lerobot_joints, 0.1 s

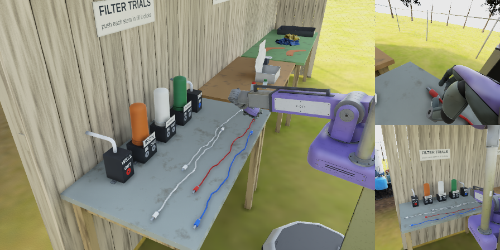R joints 3 80 106 -41 -101 159, 580 -179 41, 23 -43 -87, -89 -46 0, 15, tips 17 24 104, 17 72 105, 6 36 87, -9 31 78, -19 32 70. Torso joints 674. Base. Camera -72 1285 837, 54 -69 -48, -79 -62 -1
{"j1.pos": 2.9, "j2.pos": 79.7, "j3.pos": 106.0, "j4.pos": -40.9, "j5.pos": -100.9, "j6.pos": 159.3, "grip.pos": 16, "thumb_x.pos": 16.8, "thumb_y.pos": 23.6, "thumb_z.pos": 104.0, "index_x.pos": 17.0, "index_y.pos": 71.6, "index_z.pos": 105.4, "middle_x.pos": 6.3, "middle_y.pos": 36.1, "middle_z.pos": 86.7, "ring_x.pos": -8.8, "ring_y.pos": 31.3, "ring_z.pos": 78.4, "little_x.pos": -18.5, "little_y.pos": 32.4, "little_z.pos": 70.3, "t1.pos": 673.6, "forward.pos": 0.0, "left.pos": 0.0, "turn_left.pos": 0.0}

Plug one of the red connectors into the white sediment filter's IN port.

{"j1.pos": 3.3, "j2.pos": 79.1, "j3.pos": 105.9, "j4.pos": -41.0, "j5.pos": -100.2, "j6.pos": 159.4, "grip.pos": 16, "thumb_x.pos": 16.7, "thumb_y.pos": 23.6, "thumb_z.pos": 104.0, "index_x.pos": 17.3, "index_y.pos": 70.8, "index_z.pos": 104.7, "middle_x.pos": 6.3, "middle_y.pos": 36.1, "middle_z.pos": 86.8, "ring_x.pos": -8.9, "ring_y.pos": 31.0, "ring_z.pos": 77.8, "little_x.pos": -18.0, "little_y.pos": 31.9, "little_z.pos": 70.3, "t1.pos": 673.6, "forward.pos": 0.0, "left.pos": 0.0, "turn_left.pos": 0.0}
